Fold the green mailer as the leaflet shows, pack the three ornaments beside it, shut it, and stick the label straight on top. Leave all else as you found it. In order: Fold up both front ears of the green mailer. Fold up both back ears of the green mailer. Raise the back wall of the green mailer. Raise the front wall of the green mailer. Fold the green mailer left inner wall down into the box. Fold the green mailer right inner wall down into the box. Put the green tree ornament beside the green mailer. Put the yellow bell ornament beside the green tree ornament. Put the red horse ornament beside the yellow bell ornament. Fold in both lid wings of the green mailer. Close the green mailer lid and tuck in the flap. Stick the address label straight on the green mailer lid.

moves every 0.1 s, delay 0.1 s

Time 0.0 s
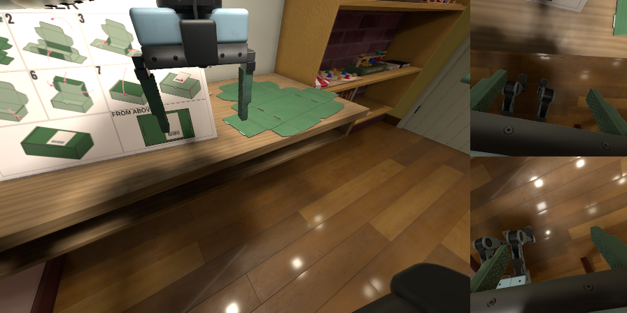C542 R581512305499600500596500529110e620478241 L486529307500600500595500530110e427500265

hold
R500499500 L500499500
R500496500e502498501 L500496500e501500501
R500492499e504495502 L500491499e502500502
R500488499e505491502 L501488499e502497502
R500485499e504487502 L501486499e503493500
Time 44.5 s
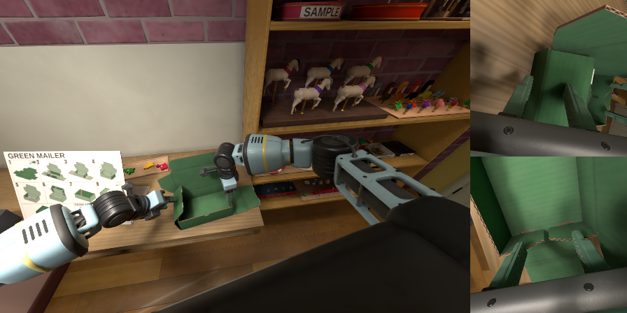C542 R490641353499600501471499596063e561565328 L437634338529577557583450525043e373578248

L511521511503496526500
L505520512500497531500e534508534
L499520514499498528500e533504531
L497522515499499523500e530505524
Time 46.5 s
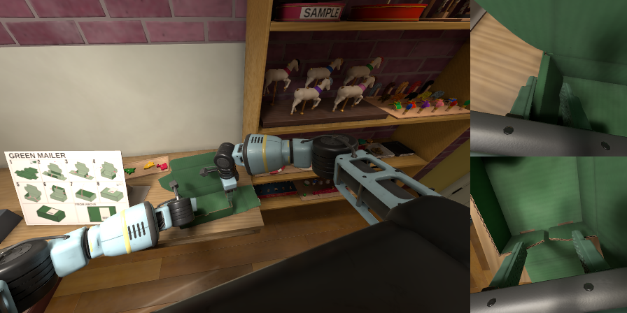C542 R491641353499600501471499596063e561565328 L438649347468574559594517529033e398586270

L500500503502500498500
L500500503503500498494
L500499503503499497500
L500500503503499496494
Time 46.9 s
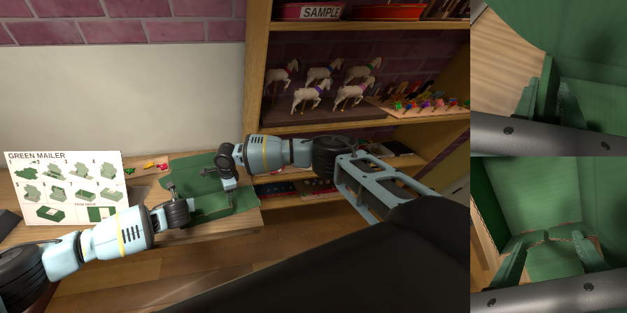C542 R491641353499600501471499596063e561565328 L438648347472573562595512529026e396586268

L500500503502500496500
L500501503502499496494
L499501502502499496500
L500501502502499497494
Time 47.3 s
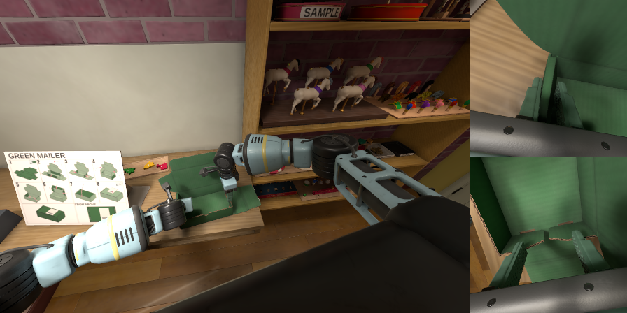C542 R491641353499600501471499596063e561565328 L438648347478573564596503529019e393587266

L499501502501499498500
L500501502500499500494
hold
L501501502500500501495
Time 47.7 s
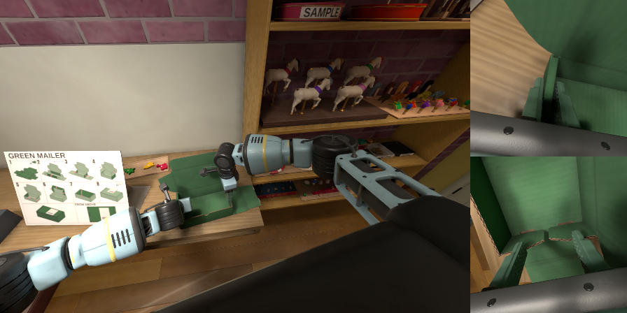C542 R491641353499600501471499596063e561565328 L438648347480573565596500529015e392587264

L501502502500500501504
hold
hold
L501501502500500501504
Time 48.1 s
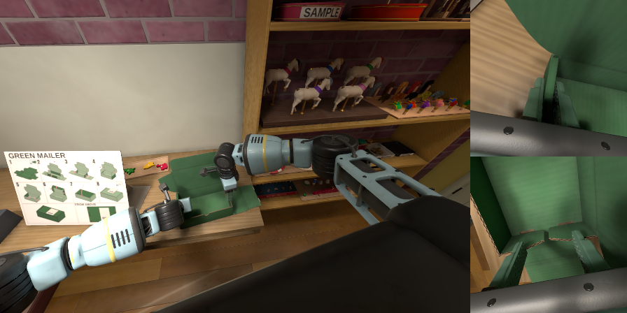C542 R491641353499600501471499596063e561565328 L438648347480573565596500529014e392587264

L501501502500500501518
hold
hold
hold
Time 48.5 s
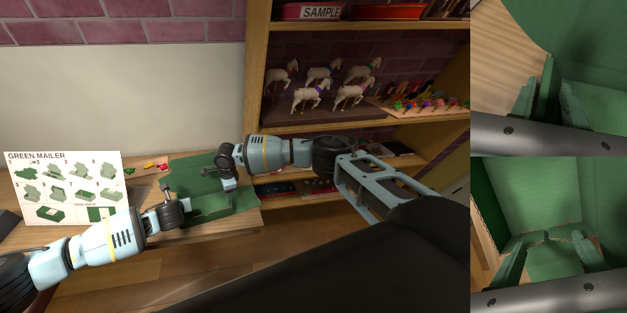C542 R490641353499600501471499596063e560565328 L438648347480573565596500529032e392587264

hold
L498502499498499505500
L497503497497499511500
L498503494495500514500e511497511
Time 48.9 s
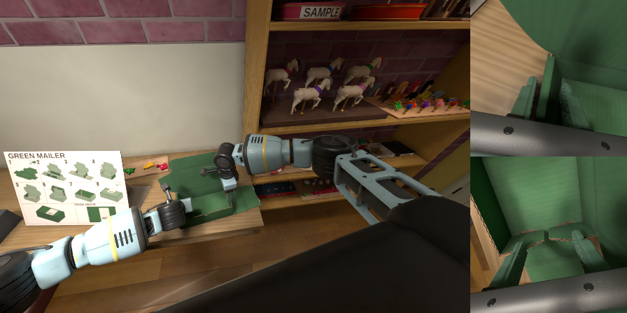C542 R491641353499600501471499596063e561565328 L438648346476573564595506530032e393587265

L498503493494500516500e512496512
L496501494496500512500e508498508
L493501495498500506500e500498501
L492500496
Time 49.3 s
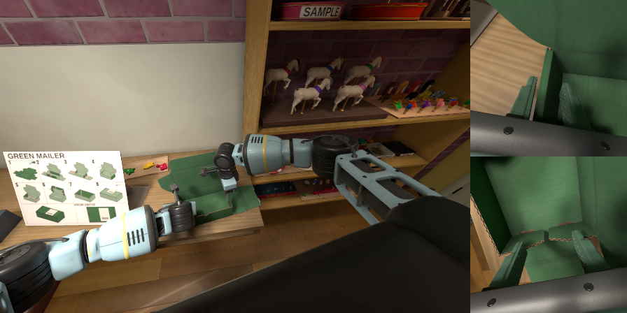C542 R490641353499600501471499596063e560565327 L437648344463570561593525528033e397586269

L491500498
L491504499
L492508500
L492512500499498502500
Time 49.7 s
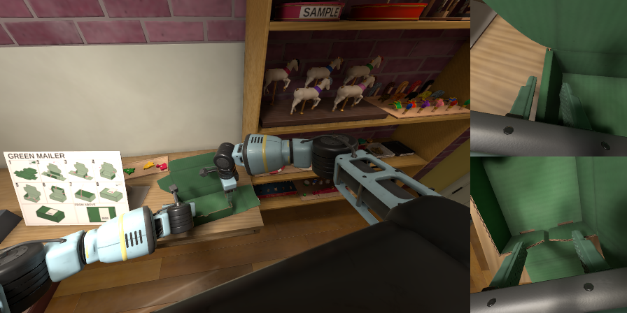C542 R490641353498600501470499595063e560565328 L436648343464570561593524527033e396586268

L492517500498498502500
L491522499497498503500
L490524499
L490523498
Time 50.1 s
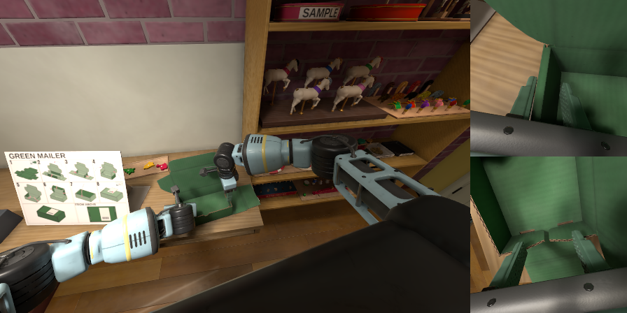C542 R490642354498600501471498596063e560565328 L437650344463570561593525528033e397587269

hold
hold
hold
L490514498
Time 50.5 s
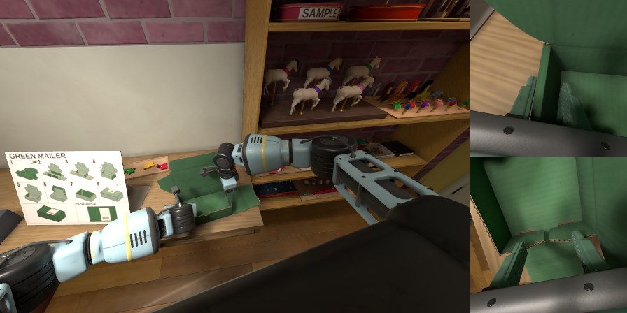C541 R490642354499600501471499596063e559565328 L437651344463570561593525528033e398588269

L491508497499498502500
L492501496499497502500
L492495496500497501500e496496500
L491493497e494494500
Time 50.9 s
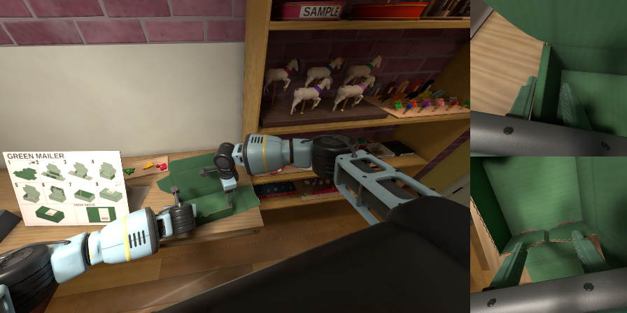C542 R490641352499600501470499595063e560565327 L437650342462572559592525529033e398588268

L489493499
L489497500
hold
hold
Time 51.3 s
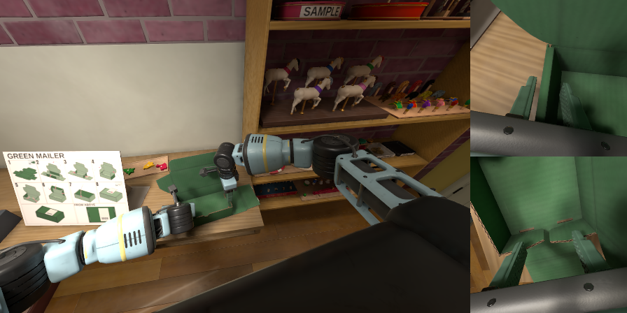C542 R490641352499600501470499596063e560565327 L436648341462571559592525529033e396586268

hold
hold
L491507501501499500500
L491512500501499499500
L490514500501498499500
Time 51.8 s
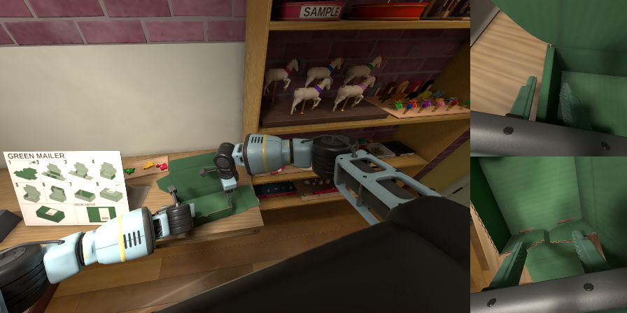C542 R490641353498600501471499596063e560565328 L436649342464572560593523529033e396586268

L489514500
L488518499
L487521499
R499501502500500500500 L499502502500500500500
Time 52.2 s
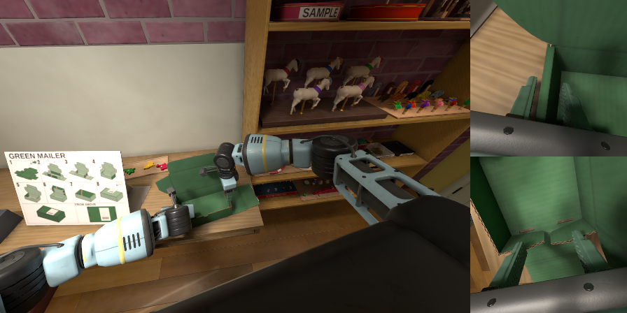C541 R490641353498600501471499596063e560565328 L435650342465571561593520530033e395588267

hold
R499502502
hold
hold
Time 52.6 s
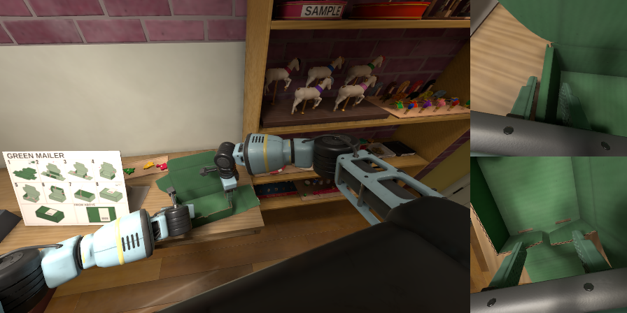C542 R490641353498600501471498596064e561565327 L436650341466572560593520529032e395588266

R502510498498500498500 L498501501
R504516496497500497500
R504517496
R504516497 L499502501
